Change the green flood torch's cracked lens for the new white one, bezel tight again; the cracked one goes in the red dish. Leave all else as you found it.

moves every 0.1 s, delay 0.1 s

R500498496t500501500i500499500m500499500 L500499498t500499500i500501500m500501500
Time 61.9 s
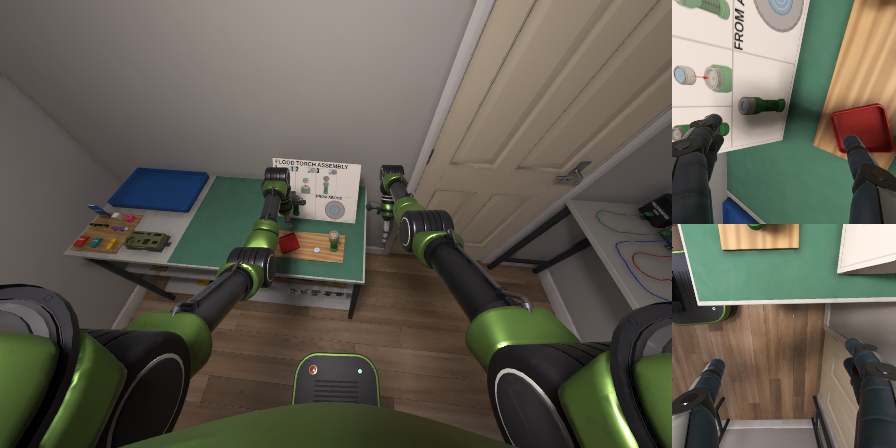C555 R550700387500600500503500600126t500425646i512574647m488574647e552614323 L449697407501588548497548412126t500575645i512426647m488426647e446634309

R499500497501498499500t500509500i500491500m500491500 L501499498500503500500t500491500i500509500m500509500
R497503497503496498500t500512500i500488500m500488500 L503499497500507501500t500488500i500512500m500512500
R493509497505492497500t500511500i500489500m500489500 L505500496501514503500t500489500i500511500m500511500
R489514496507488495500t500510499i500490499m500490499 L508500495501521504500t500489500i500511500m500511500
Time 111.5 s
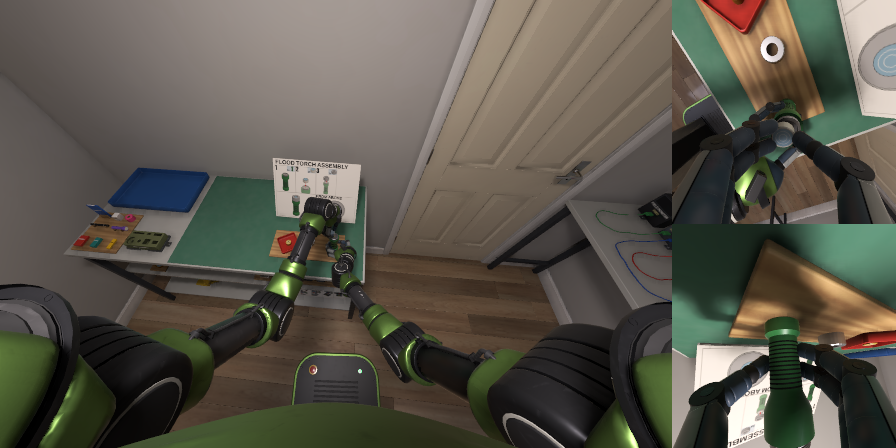C555 R498728380460554574412500453024t500479645i512521646m488519646e542656265 L496702381500600499558501582015t500517644i512485646m488485646e457650284

L502500499
hold
hold
hold
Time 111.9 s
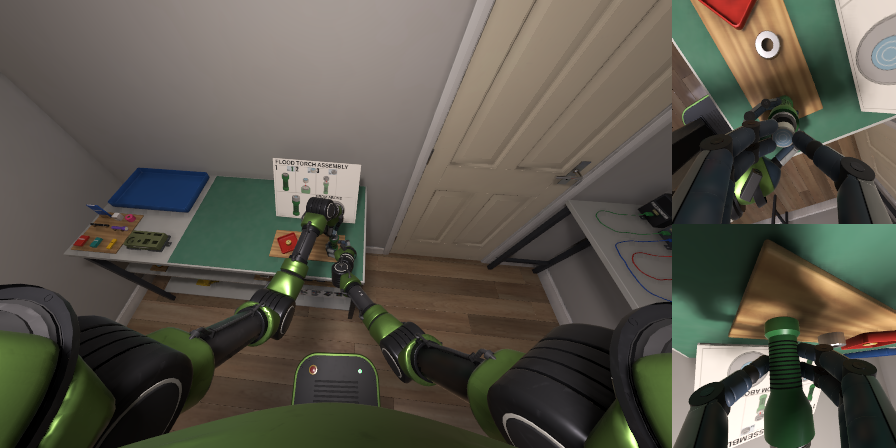C555 R498728380460554574412500453024t500479645i512521646m488519646e542656265 L497702381501600500559500581015t500517644i512485646m488485646e458650285

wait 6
L499500498
hold
hold
L500499499
hold
hold
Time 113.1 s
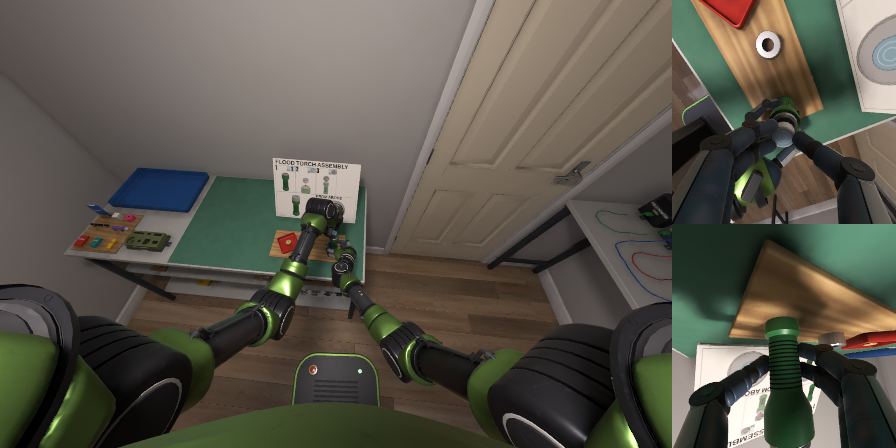C555 R498728380460554574412500453024t500479645i512521646m488519646e542656265 L497702381501600500559500581015t500517644i512485646m488485646e458650285

L501500499
L501502499
L501504499
L501506499
L501506499m500508497
L500506499
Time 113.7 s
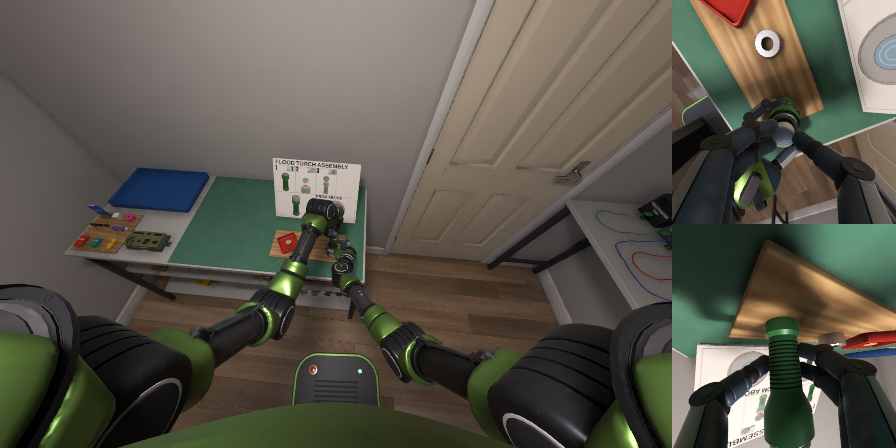C555 R498728380460554574412500453024t500479645i512521646m488519646e542656265 L497704381501600499559500581015t500517644i512485646m488485646e458650285

L500505499
L500505498
L500505499
L500505499
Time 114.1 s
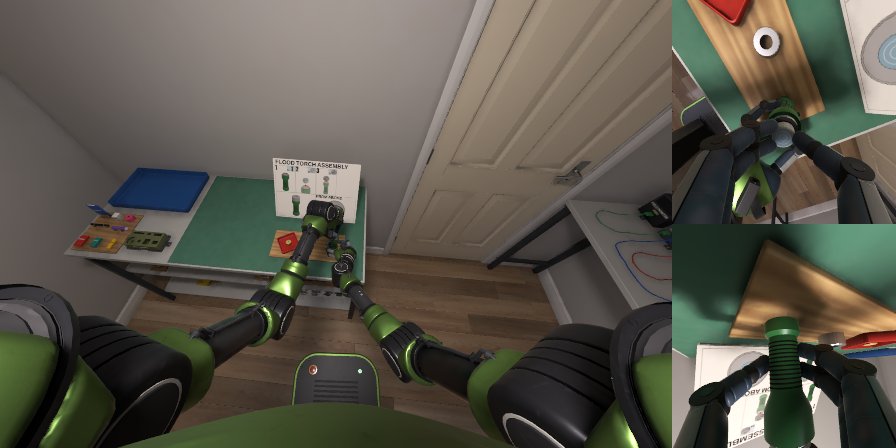C555 R498728380460554574412500453024t500479645i512521646m488519646e542656265 L497706381501600500559500581015t500517644i512485646m488485646e458650285

L500504499
hold
hold
L500499499
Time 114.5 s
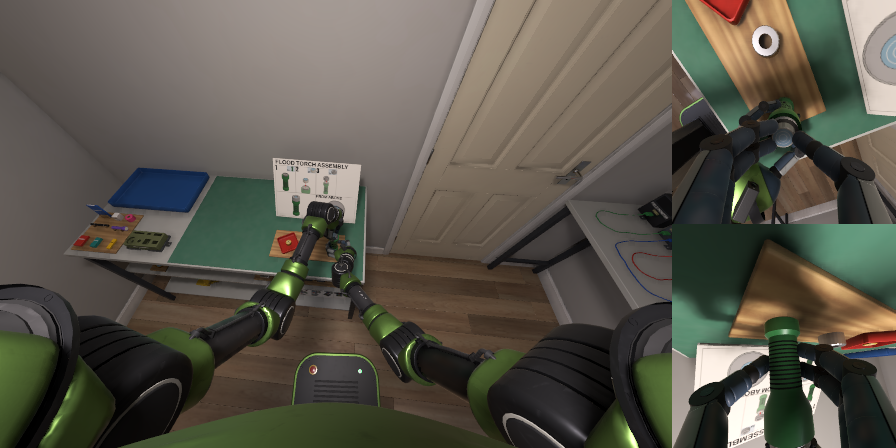C555 R498728380460554574412500453024t500479645i512521646m488519646e542656265 L497707381501600500559500581015t500517644i512485646m488485646e458650285

hold
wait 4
L500499498t500495499i500504499m500504499
Lt500499500i500501500m500501500
L500498498t500501500i500499500m500499500
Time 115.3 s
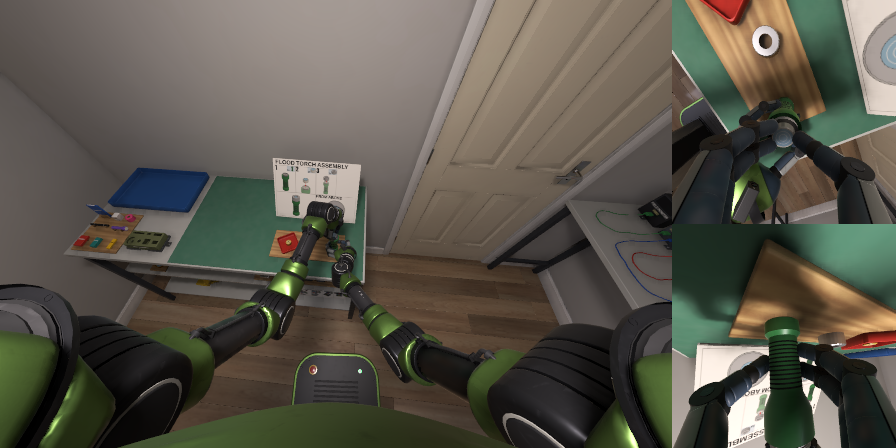C555 R498728380460554574412500453024t500479645i512521646m488519646e542656265 L497707381501600500559500581016t500518645i512485646m488485646e458650285

L500496499500501500500t500502500i500497500m500497500
L499493499t500504500i500496500m500496500
L497490500500500501500t500508500i500491500m500490500
L490489503499497501500t500516500i500483500m500483500
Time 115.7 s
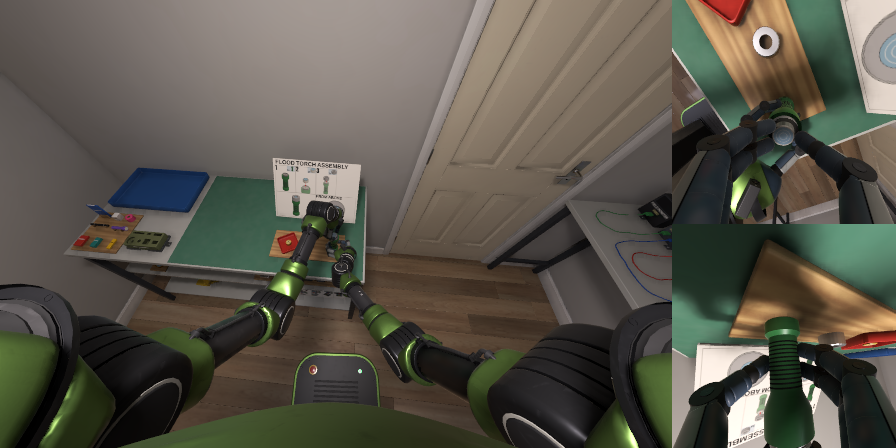C555 R498728380460554574412500453024t500479645i512521646m488519646e542656265 L497706381501600500559500580022t500521645i512482646m488482646e458650285

L481492506497495502500t500521500i500478500m500478500
L469503510496493503500t500516500i500482500m500482500
L461516513495492503500
L457530514496492503500
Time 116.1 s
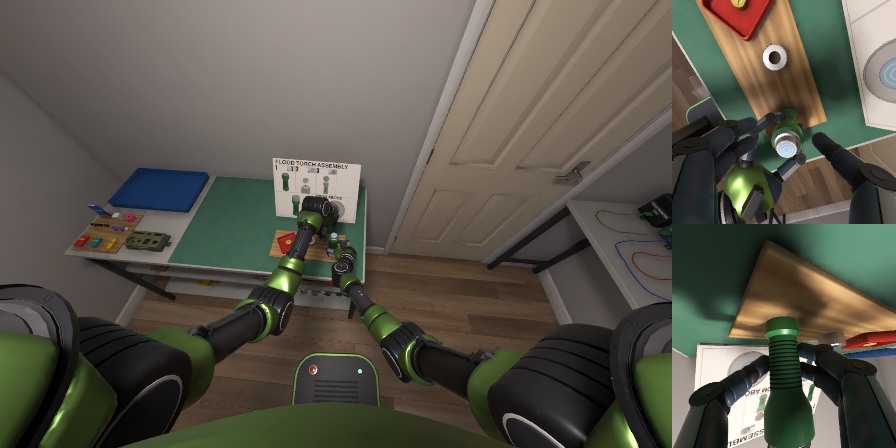C555 R498728380460554574412500453024t500479645i512521646m488519646e542656265 L490705384498600496554504584063t500541645i512461646m488461647e457649287

L458539513496492503500
L461544512496492503500
L466545510496493502500
L473539508497494502500
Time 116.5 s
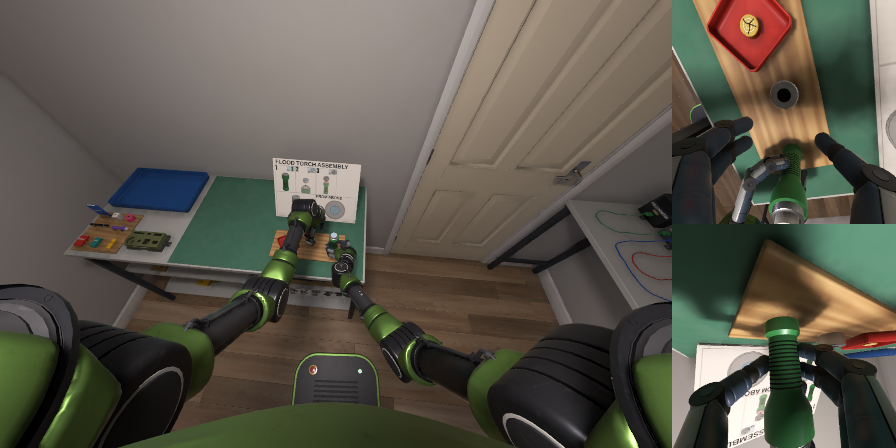C555 R498728380460554574412500453024t500479645i512521646m488519646e542656265 L476718388496599490546511588067t500542645i512459646m488458647e454646293

L480531505498495502500
L489519503
L495509500500498501500
hold
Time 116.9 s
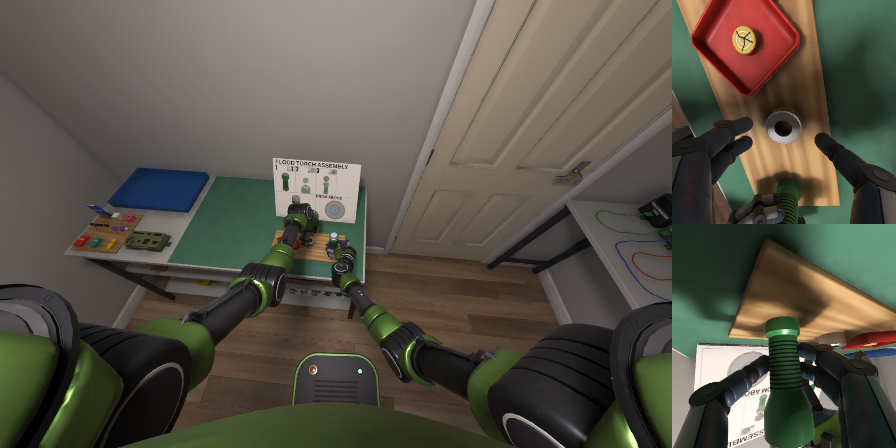C555 R498728380460554574412500453024t500479645i512521646m488519646e542656265 L469729390495599487541514590067t500542645i512459646m488458647e453641301

L500499498
hold
hold
hold
hold
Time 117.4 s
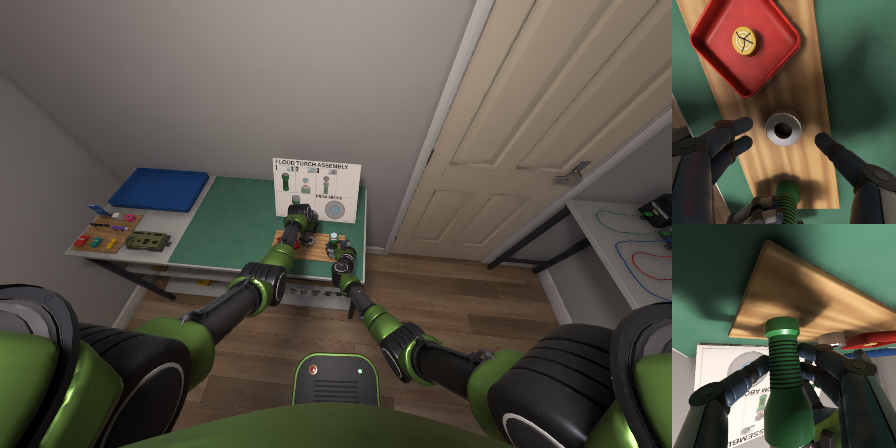C555 R498728380460554574412500453024t500479645i512521646m488519646e542656265 L469729390494599487540514590067t500542645i512459646m488458647e453641301

R500500499
R500499499e497493505 Le501491506
Re497491506
hold
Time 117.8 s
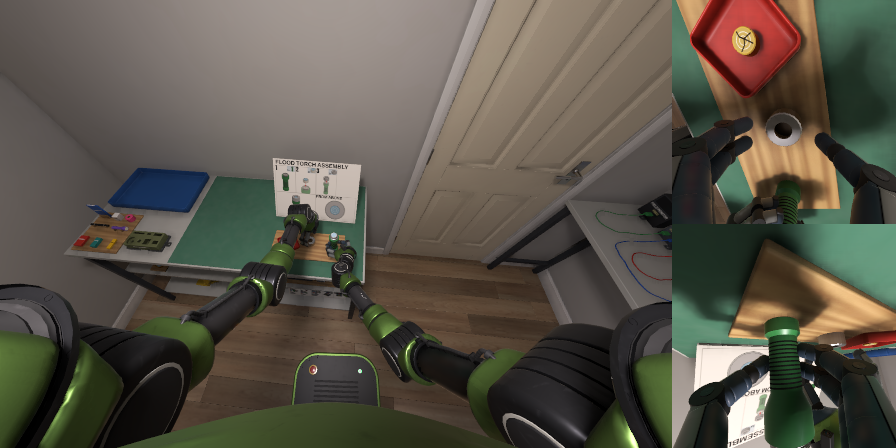C555 R498728380460554574412500453024t500479645i512521646m488519646e542656265 L469729390494599487540514590067t500542645i512459646m488458647e453641301

hold
L500499499
hold
hold
L500505498t500496500i500504500m500504500
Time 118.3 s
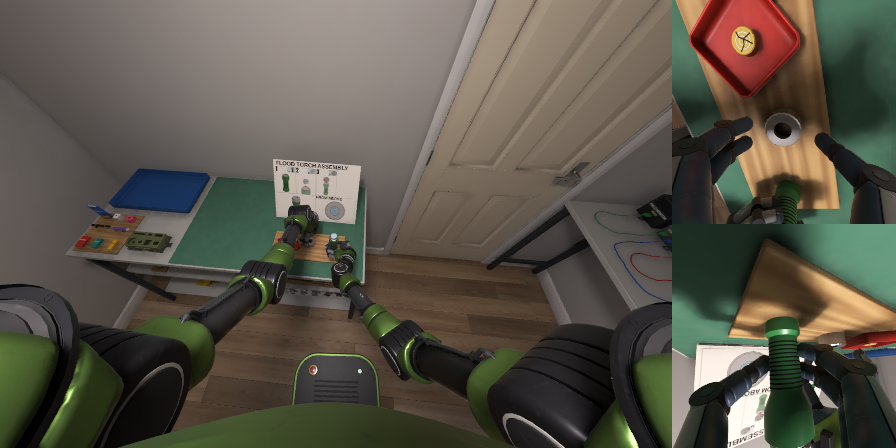C555 R499731378460554574412500452024t500479645i512521646m488519646e543656264 L470732388495599487540514591067t500542645i512459646m488458647e454641299

L499511498t500495500i500505500m500505500
L499514499t500495500m500505500
L499513499t500495500i500505500m500505500
Lt500495500i500505500m500505500
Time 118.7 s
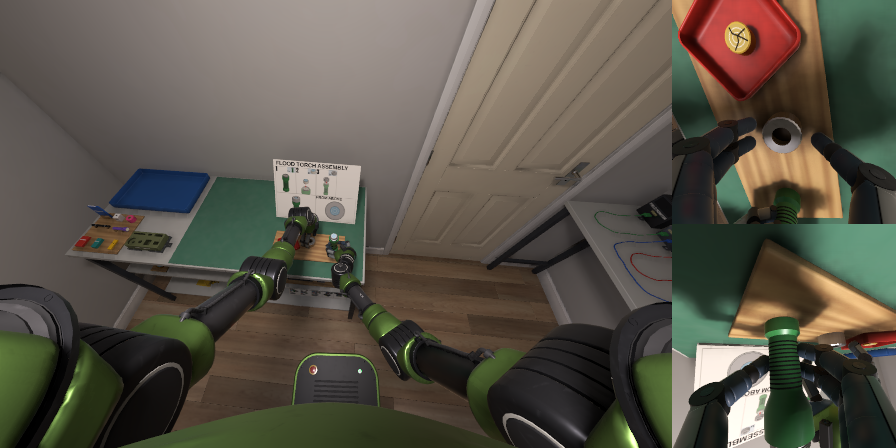C555 R499731378460554574412500452024t500479645i512521646m488519646e543656264 L470735388494599487540514591058t500538645i512463646m488462647e454640302

Lt500495500i500505500m500505500
L500501498t500495500i500505500m500505500
Li500505500m500505500
Lt500496500i500505500m500505500
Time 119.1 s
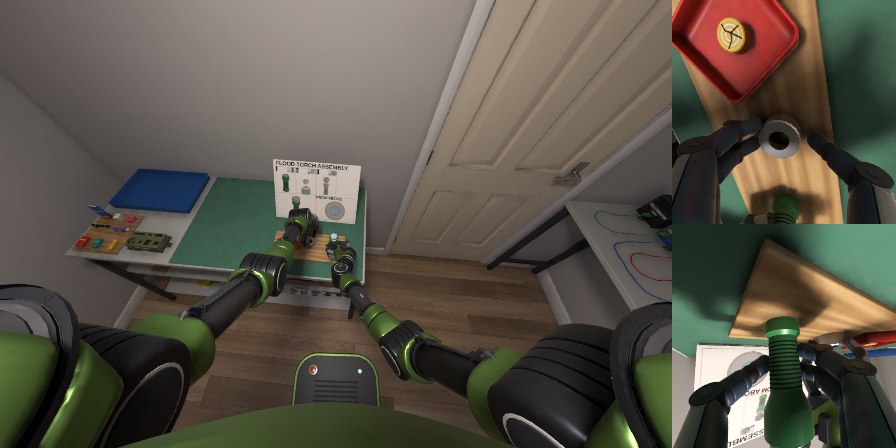C555 R499731378460554574412500452024t500479645i512521646m488519646e543656264 L470737388495599487540514591049t500534645i512468646m488468647e455638303

L500500497t500495500i500505500m500505500
Li500505500m500505500
Lt500496500i500505500m500505500
Lt500499500i500505500m500505500
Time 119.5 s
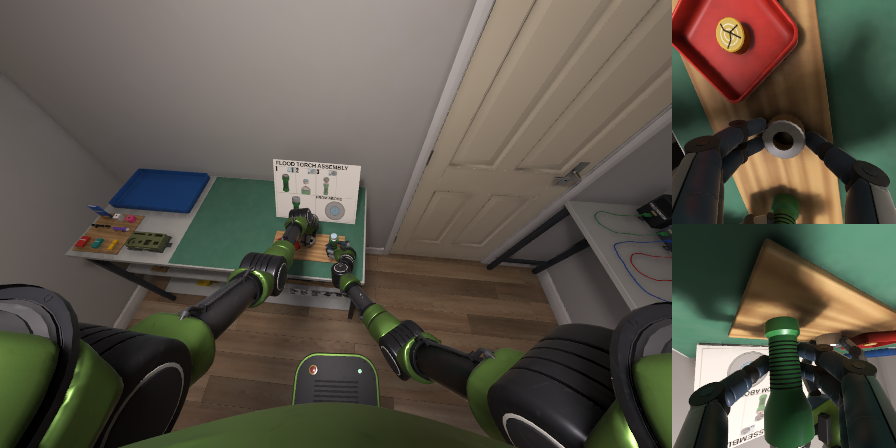C555 R499731378460554574412500452024t500479645i512521646m488519646e543656264 L470737388495599487540514591040t500531645i512474647m488473647e455638303

L500499497t500494499i500503499m500504499
L500496497t500483496i500511497m500511497
L501490497t500472490i500518494m500519493
L502477498500501500500t500471489i500521493m500521493
L504465498t500471489i500523492m500523492
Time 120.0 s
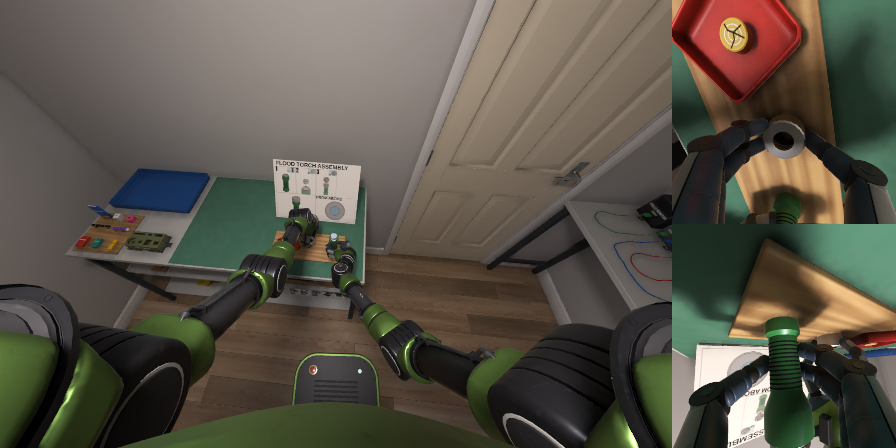C555 R499731378460554574412500452024t500479645i512521646m488519646e543656264 L470736388495599487540514591037t500528645i512475646m488475647e455639302

L508454496500502500500t500472489
L512446495500503500500
L518444493500504500500
L523445492500505500500
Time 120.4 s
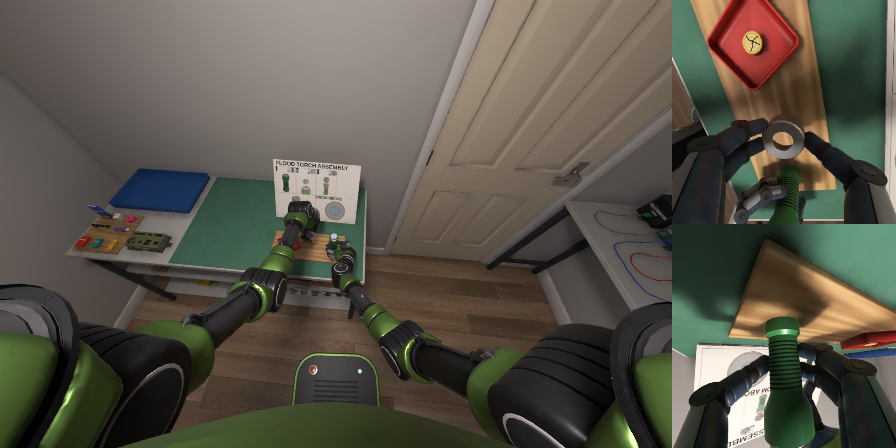C555 R499731378460554574412500452024t500479645i512521646m488519646e543656263 L472722387494599488542514590036t500527645i512475646m488475647e454645295

L532452489499506500500
L539459488499507500500
L545472485499508500500
L547484485500508500500
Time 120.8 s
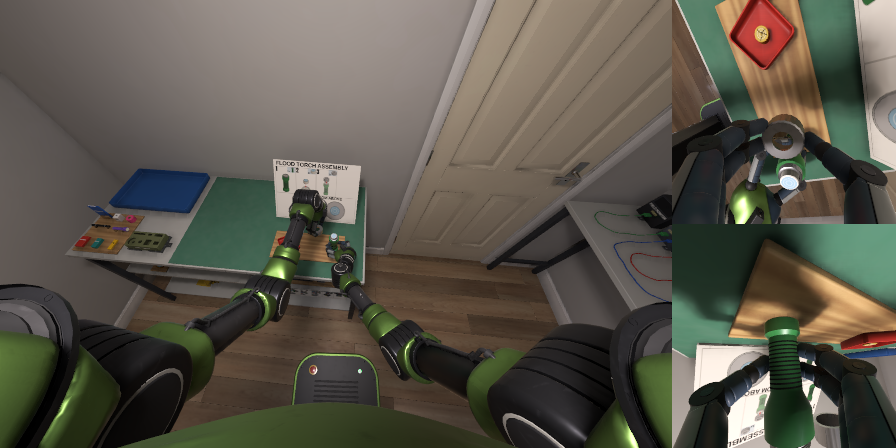C555 R499731378460554574412500452024t500479645i512521646m488519646e543656264 L482705384494599488548513587036t500527644i512475646m488475647e457646291

L542497486500508500500
L533504489500507500500
L520505493
hold
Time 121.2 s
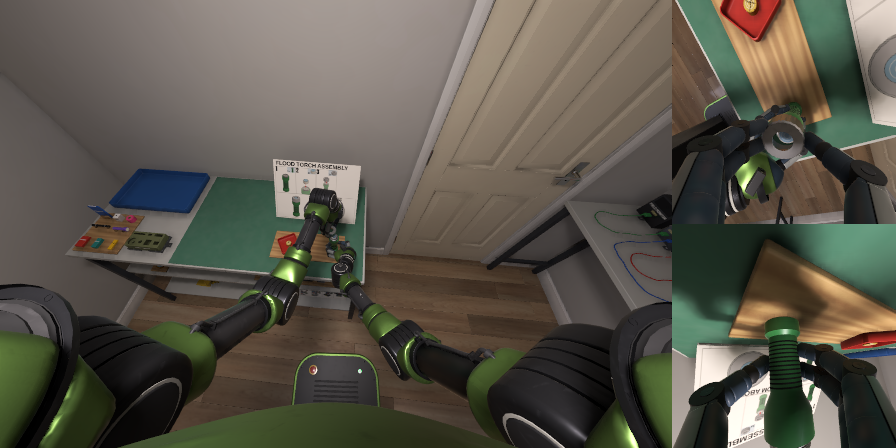C555 R499731378460554574412500452024t500479645i512521646m488519646e543656264 L496702380492599489556514582036t500527644i512475646m488475647e462646290

hold
hold
hold
hold
hold
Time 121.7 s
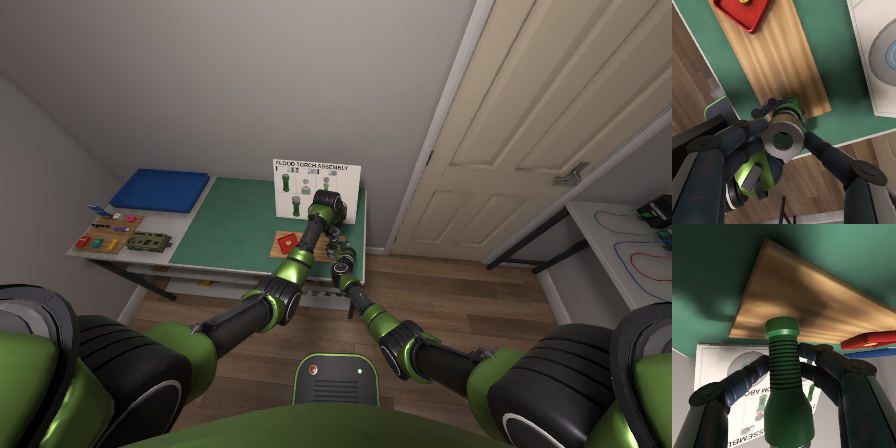C555 R499731378460554574412500452024t500479645i512521646m488519646e543656264 L499703379492599489557514581036t500527644i512475646m488475647e463646290

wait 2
L501503496505500503500
L501507494510500506500
L501510492513501507500
L501509493513501507500
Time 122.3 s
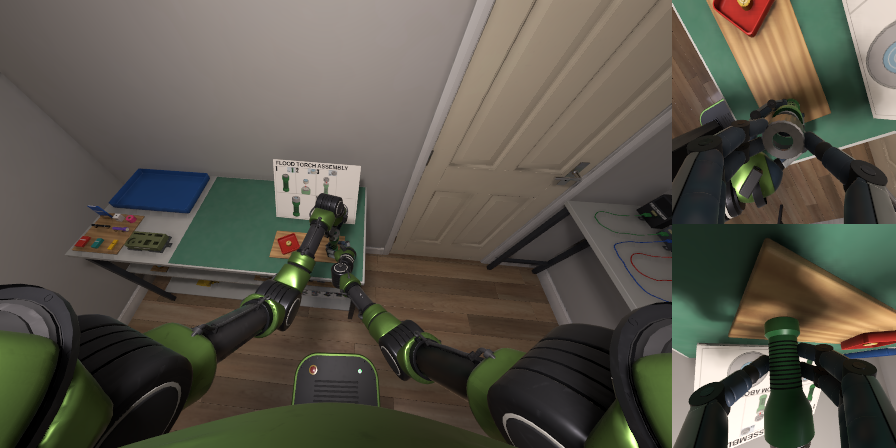C555 R499731378460554574412500452024t500479645i512521646m488519646e543656263 L499705378488599495557511582036t500527644i512475646m488475647e463648287

L501509494509500505500
L501509497
L499506501
L498503503
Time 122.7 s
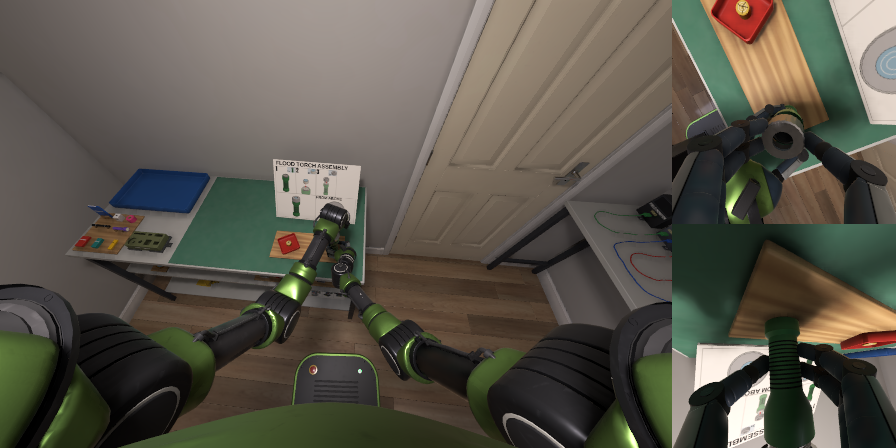C555 R499731378460554574412500452024t500479645i512521646m488519646e543656264 L499708378483598505556506582036t500527644i512475646m488475647e463651281

L497501504496500497500
L497501504491500495500
L498501503488500493500
L498502502487500493500
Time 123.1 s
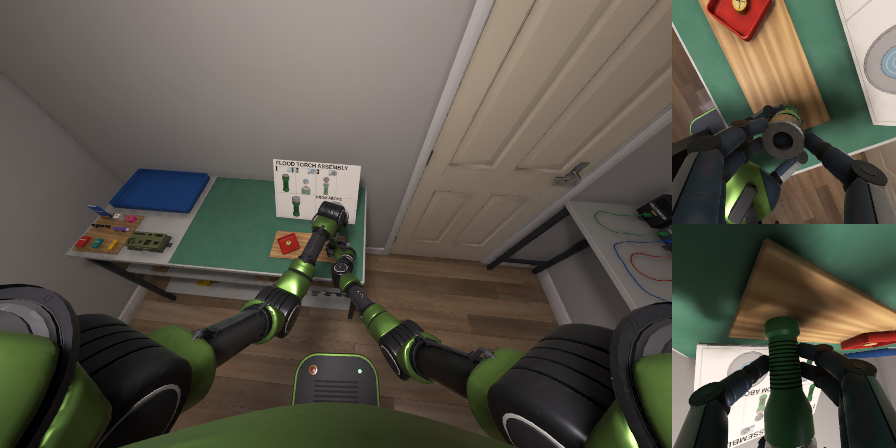C555 R498731378460554574412500452024t500479645i512521646m488520646e543656264 L498709379486599499557509582036t500527644i512475646m488475647e463649284

L499501500491500495500
L500501499495500497500
hold
hold
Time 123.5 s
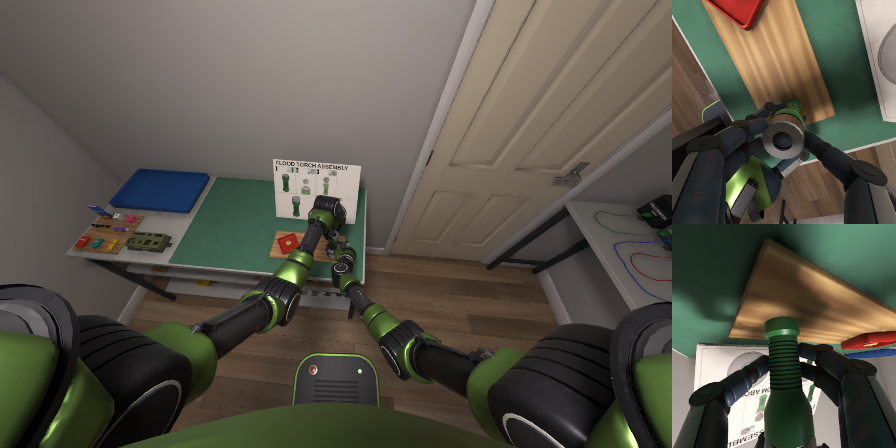C555 R499731378460554574412500452024t500479645i512521646m488519646e543656263 L498710379492599489557514581036t500527644i512475646m488475647e463646289

hold
hold
L500500499500503500500t500473490m500524491
L500500500500507500500
L501500500500513500500
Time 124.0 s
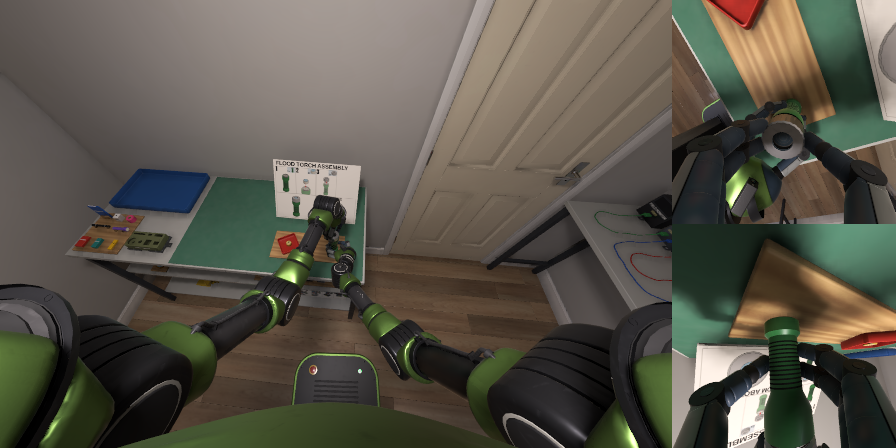C555 R499731378460554574412500452024t500479645i512521646m488519646e543656264 L498710379492599489558514580036t500527644i512475646m488475647e463646290

L501500499500519500500
L501500498500529500500
L500500498500538500500
L500501498500550500500
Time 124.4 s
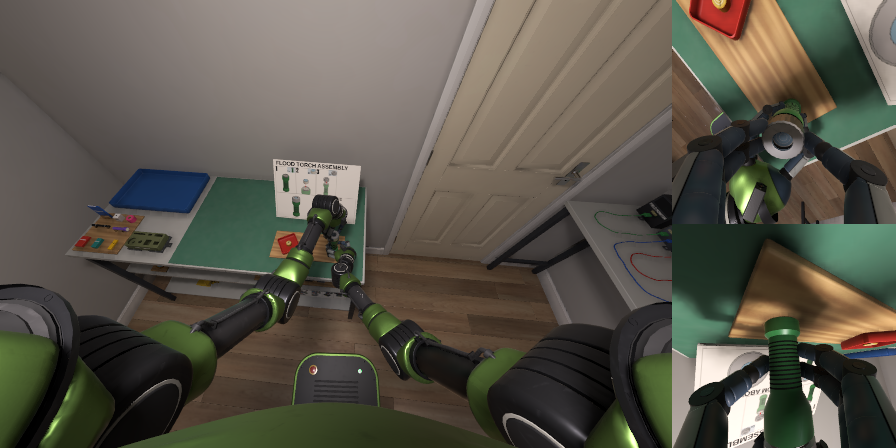C555 R499731378460554574412500452024t500479645i512521646m488519646e543656264 L499710379490599491573514567036t500527644i512475646m488475646e463646291

L501501498500560500500
L501500497500566500500
L500500497500569500500
L500500497499569499500
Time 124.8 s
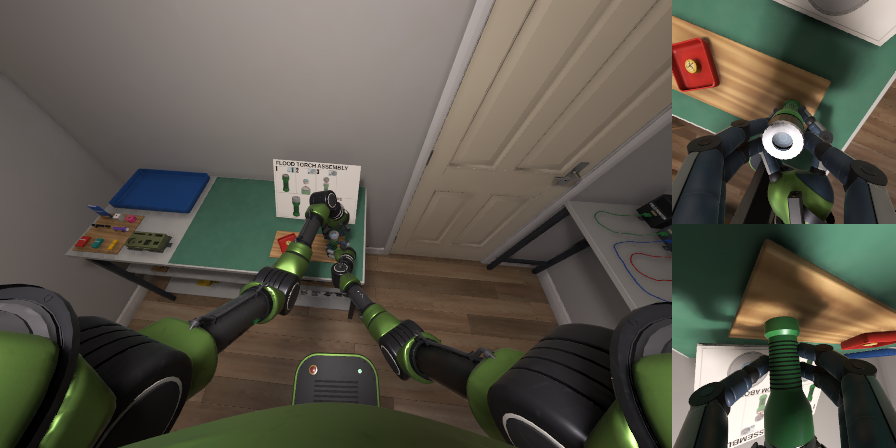C555 R499731378460554574412500452024t500479645i512521646m488519646e543656264 L499710379485599499599515509036t500527644i512475646m488475646e463643296

L500500497499569500500
L499500497499569500500
L499500497499570500500
L498500498499570500500
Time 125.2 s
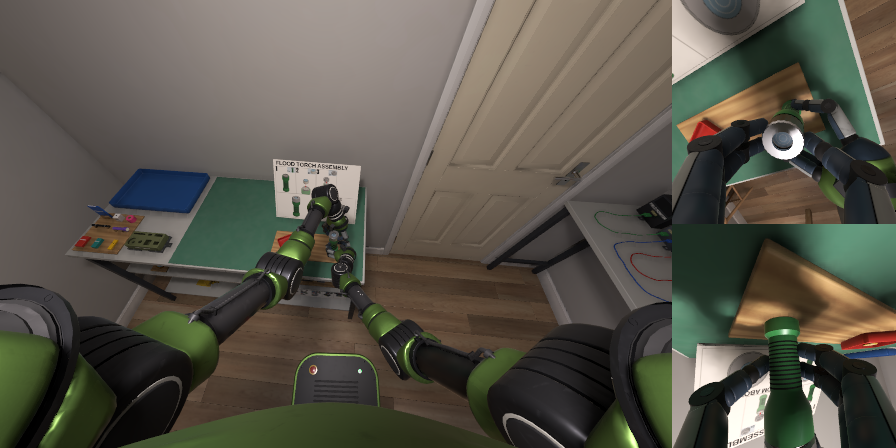C555 R499731378460554574412500452024t500479645i512521646m488519646e543656264 L498710379490599510574515434036t500527644i512475646m488475646e465636303

L498500498499569501500
L498500498500569501500
L498500498500569501500
L498500498500570501500
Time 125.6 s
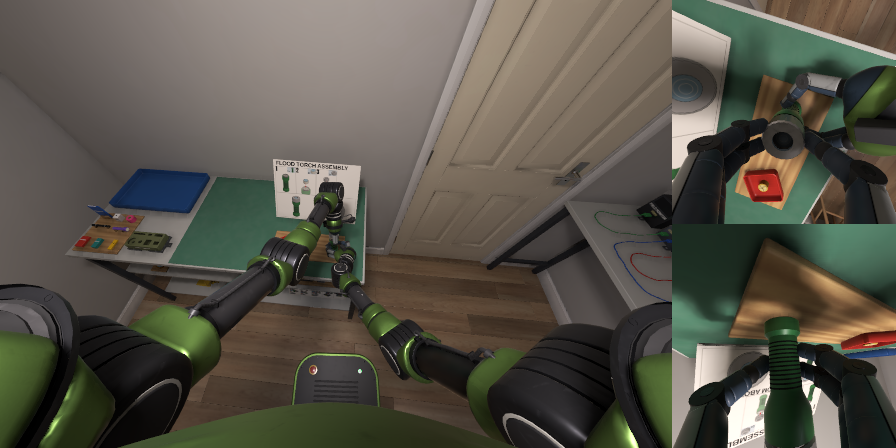C555 R499731378460554574412500452024t500479645i512521646m488519646e543656264 L498710379501599514502514401036t500527644i512475646m488475646e469629309

L498500499500570501500
L498500500501570501500
L498500500501569501500
L498500500502569501500
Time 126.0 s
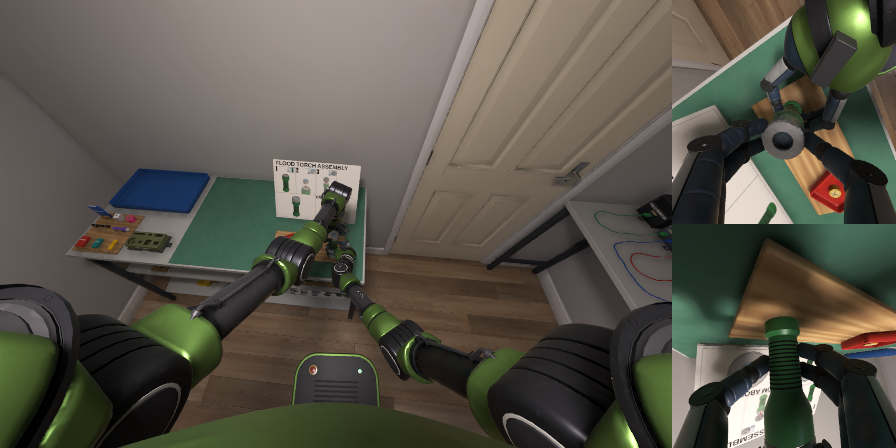C555 R499731378460554574412500452024t500479645i512521646m488519646e543656264 L498710378512599509429515431036t500527644i512475646m488475646e472629308

L499500500502569501500
L499500501502570501500
L500500501502570501500
L500500501501570501500
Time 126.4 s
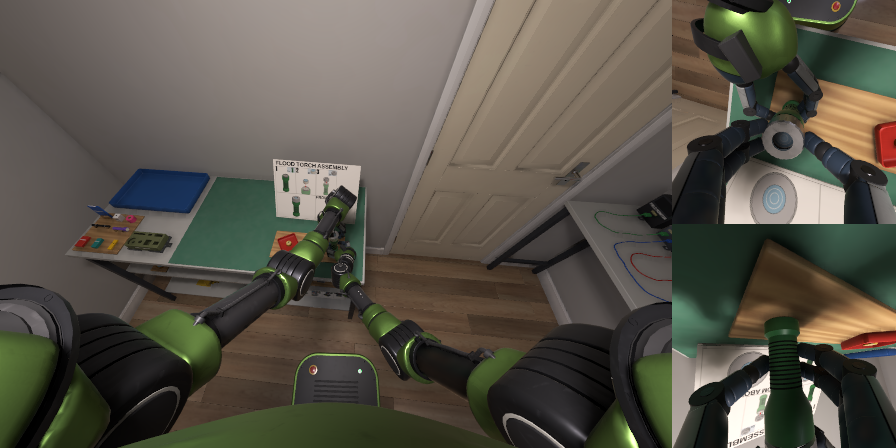C555 R499731378460554574412500452024t500479645i512521646m488519646e543656264 L498710379515599498401515505036t500527644i512475646m488475646e472636301

L501500501501570500500
L501500501501570500500
L501500501502569499500
L501500500502569499500
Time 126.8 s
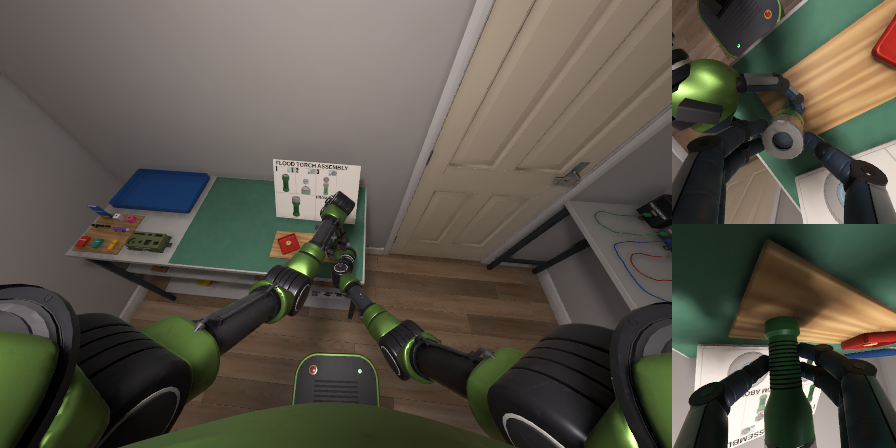C555 R499731378460554574412500452024t500479645i512521646m488519646e543656264 L498710379509599488437515576036t500527644i512475646m488475646e469642294

L501500500502565499500
L501500501502547499500
hold
hold
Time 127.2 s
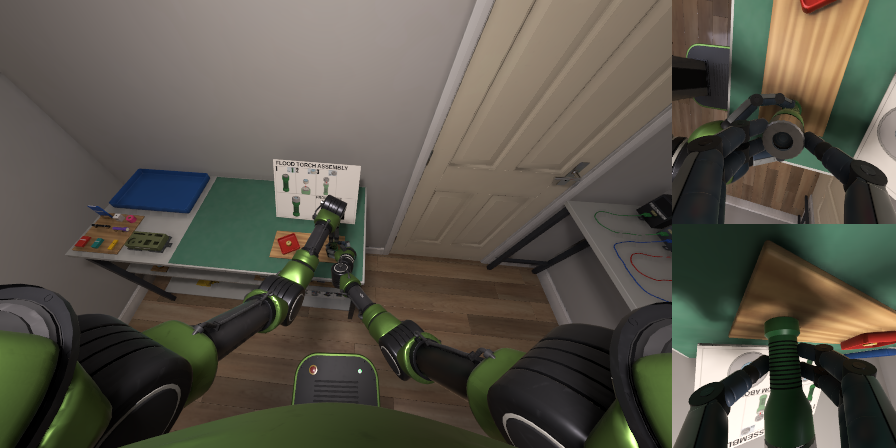C555 R499731378460554574412500452024t500479645i512521646m488519646e543656264 L498710379499599486506514599036t500527644i512475646m488475646e465646289

hold
hold
L500500499
Lt500486496i500512496m500512496
L500499499500499500500t500499500i500501500m500501500
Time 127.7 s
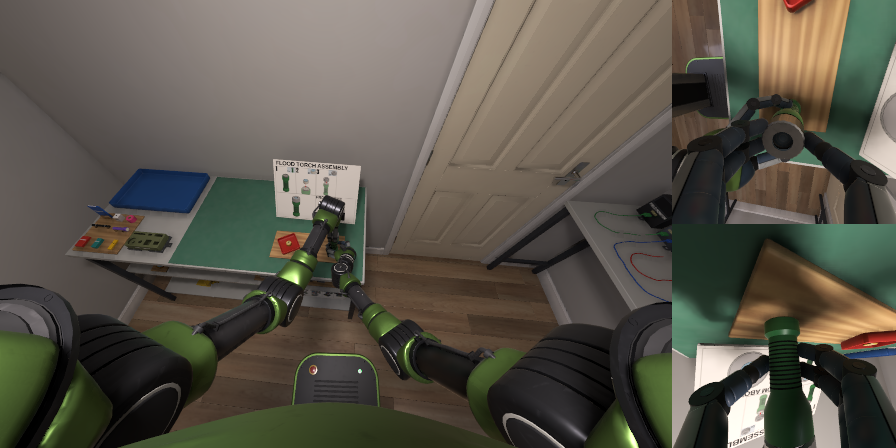C555 R499731378460554574412500452024t500479645i512521646m488519646e543656264 L498710379498599487513514598036t500527644i512475646m488475646e464646289

L500499499500497500500t500502500i500499500m500499500
L500499499500495500500t500503500i500498500m500498500
L500499499500482500500t500503500i500497500m500497500
L499499499500462500500t500508500i500491500m500491500
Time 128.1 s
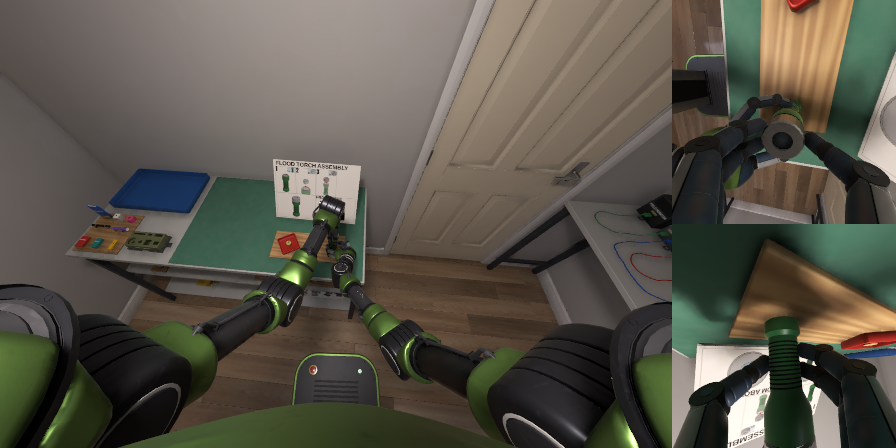C555 R499731378460554574412500452024t500479645i512521646m488519646e543656264 L498710379499599486509514599041t500530645i512472647m488472647e464646289

L499499499500444500500i500491500m500491500
L499499499500435500500t500505501i500494500m500494500
L498499499500432500500
L498499499500431501500
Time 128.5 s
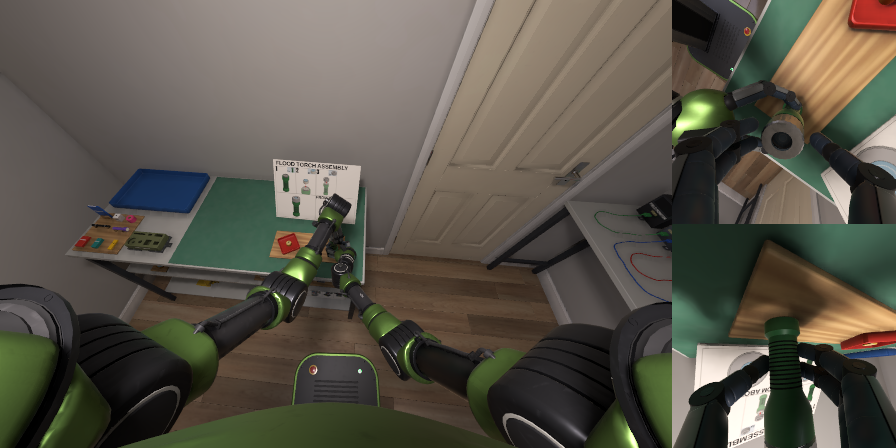C555 R499731378460554574412500452024t500479645i512521646m488519646e543656264 L498710379508599487449515585056t500537645i512464647m488464647e467644291

L499499498500431501500
L499498498500431501500
L499498498500431501500
L499498498500431501500
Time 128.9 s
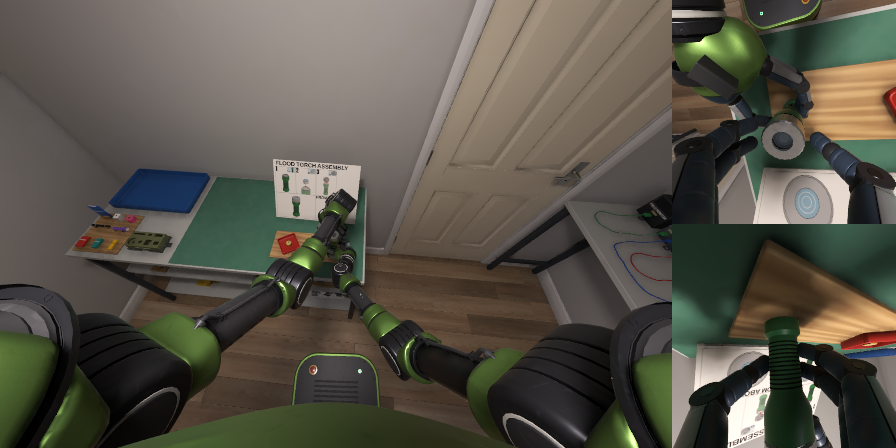C555 R499731378460554574412500452024t500479645i512521646m488519646e543656264 L498710379515599497403515520056t500537646i512464647m488464647e471639298

L500499497499432501500
L500499497499432501500
L500499497499432500500
L500498498500431500500
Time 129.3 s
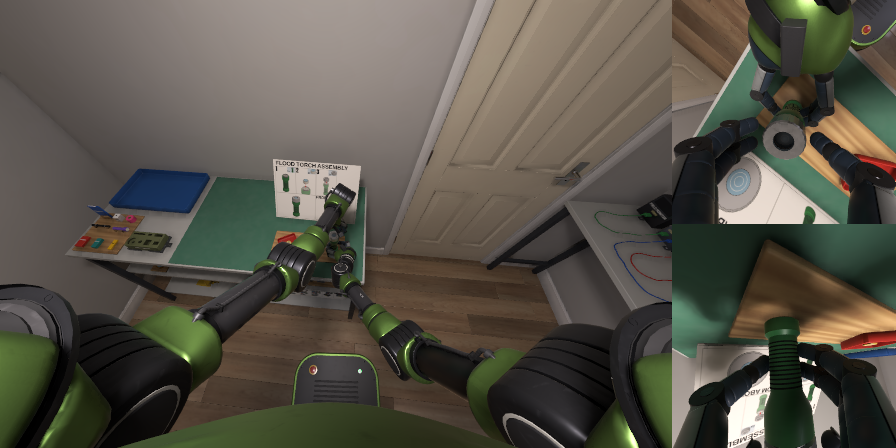C555 R499731378460554574412500452024t500479645i512521646m488519646e543656264 L498710378512599508419514443056t500537646i512464647m488464647e473631306

L500498498500431500500
L500498497499431500500
L500498498499431499500
L501499499499431499500
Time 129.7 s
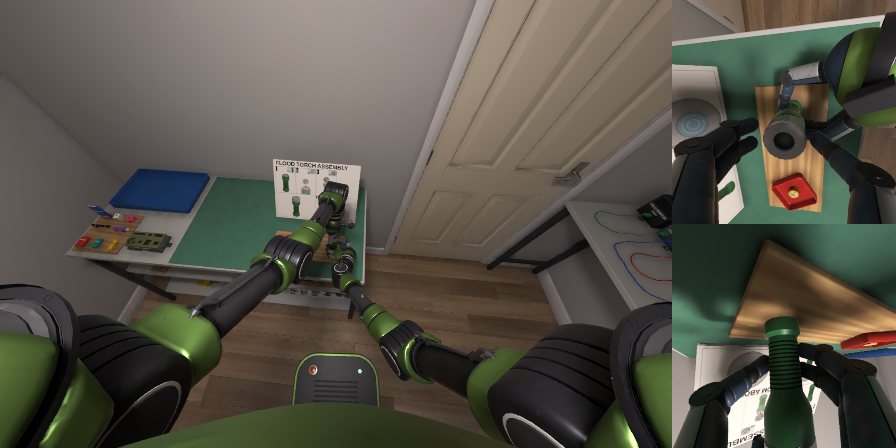C555 R499731378460554574412500452024t500479645i512521646m488519646e543656263 L498710378502599515486515402056t500537646i512464647m488464647e471628309

L501499499500431499500
L501499499500431500500
L501499499500431499500
L501499499500431499500
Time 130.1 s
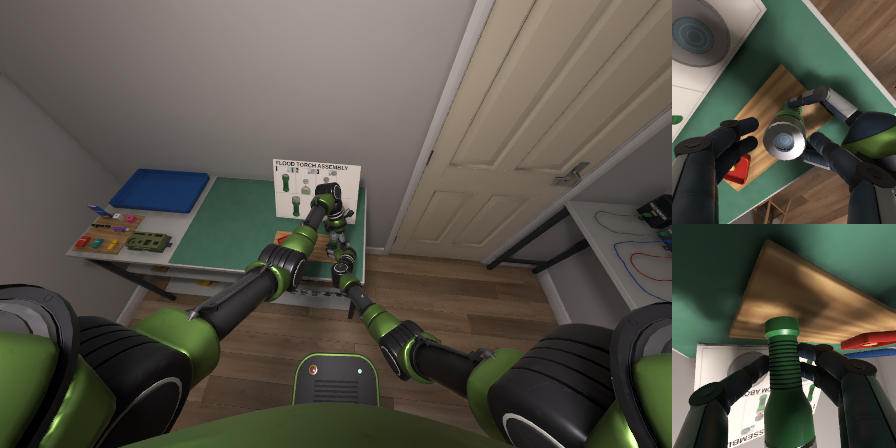C555 R499731378460554574412500452024t500479645i512521646m488519646e543656263 L499710379490599511562515423056t500537646i512464647m488464647e467633306

L500500499500432499500
L500499499500432499500
L500499500500431499500
L500499500500431500500
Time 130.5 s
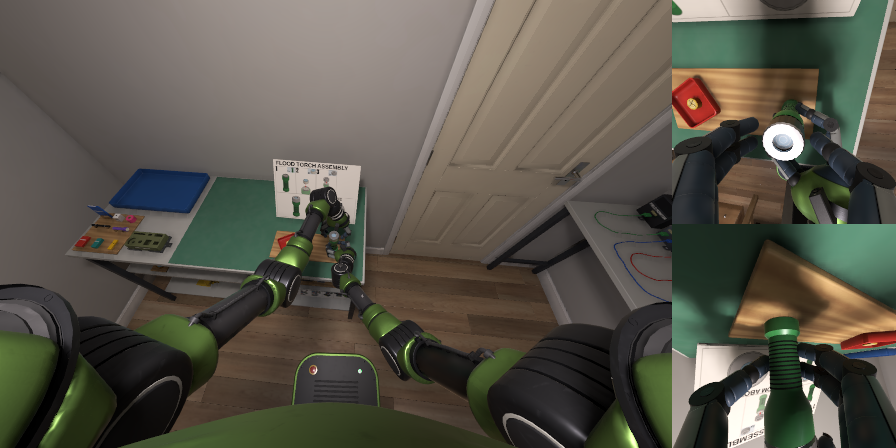C555 R499731378460554574412500452024t500479645i512521646m488519646e543656264 L498710379486599501599514493056t500537646i512464647m488464647e463640299

L500499500501431500500
L499499500501432500500
L500499500501444499500
L501499500501466499500
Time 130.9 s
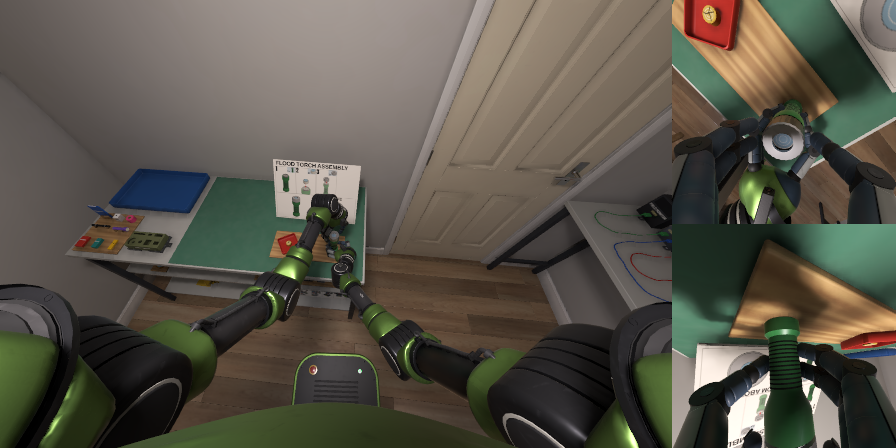C555 R499731378460554574412500452024t500479645i512521646m488519646e543656264 L498710379489599490573515567056t500537646i512464647m488464647e463645292

L501499499501485500500
hold
hold
hold
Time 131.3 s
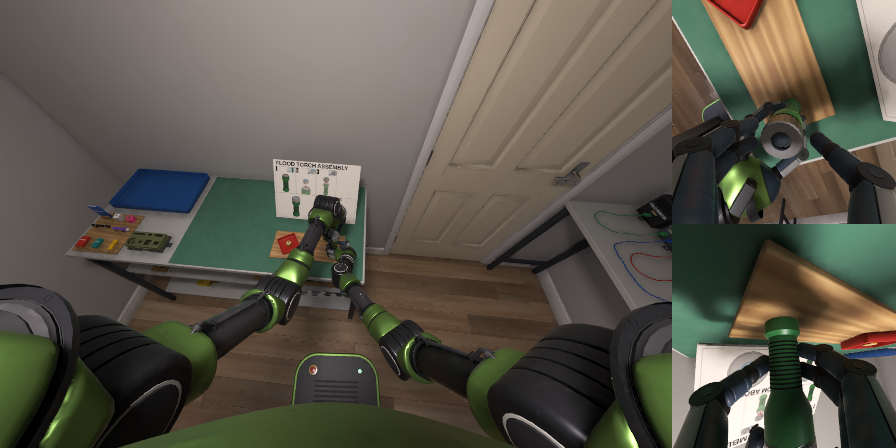C555 R499731378460554574412500452024t500479645i512521646m488519646e543656264 L498710379492599489557514581056t500537646i512464647m488464647e463646290

L500500499t500496500i500504500m500504500
L500500498500501500500t500495500i500505500m500505500
Lt500495500m500505500
L500500498500501500500t500495500i500505500m500505500
L500500499500501500500t500495500i500505500m500505500
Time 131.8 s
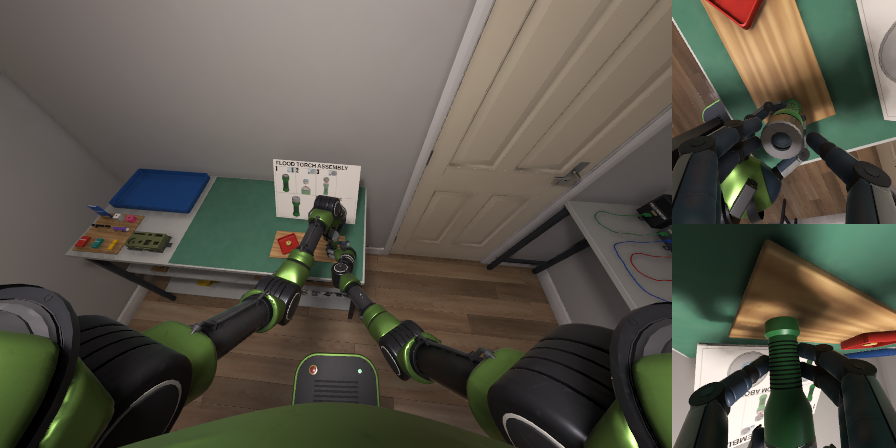C555 R499731378460554574412500452024t500479645i512521646m488519646e543656264 L498710379492599489558514580047t500533646i512469647m488468647e463646290

L500500499500502500500t500495500i500505500m500505500
L500499499500504500500t500495500i500505500m500505500
L500500499500509500500t500499500i500501500m500501500
L500500498500527500500t500488497i500509498m500509498
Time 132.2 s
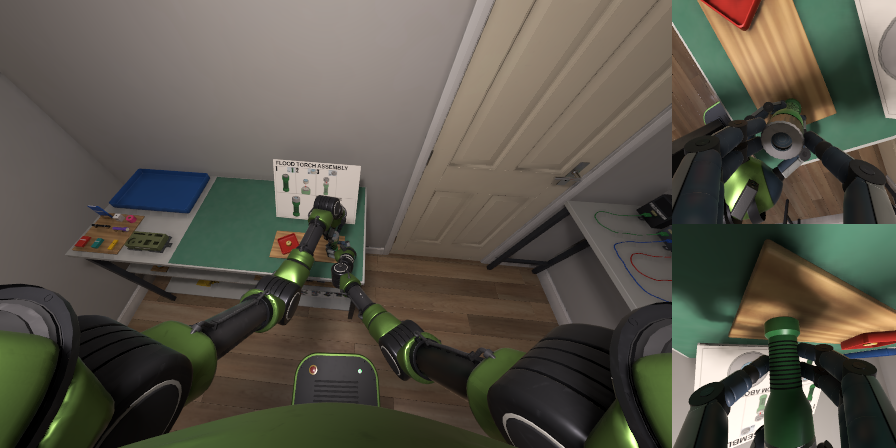C555 R499731378460554574412500452024t500479645i512521646m488519646e543656264 L499710379492599489561514578040t500529646i512472647m488472647e463646290

L500500498500547500500t500478492i500517495m500517495
L500500498500562500500t500471487i500523492m500523492
L500499498500567499500t500472488
L501499498500569499500t500472488i500524492m500524492
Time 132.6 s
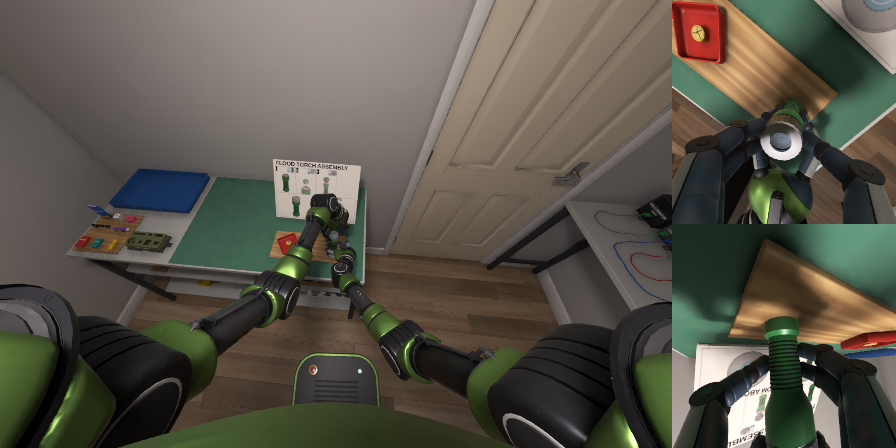C555 R498731378460554574412500452024t500479645i512521646m488520646e543656264 L498711379486599495592515536036t500526645i512473646m488473647e462645293

L500499498500569499500t500473489
L500498497500569499500
L499498497499569500500
L499499497499569500500
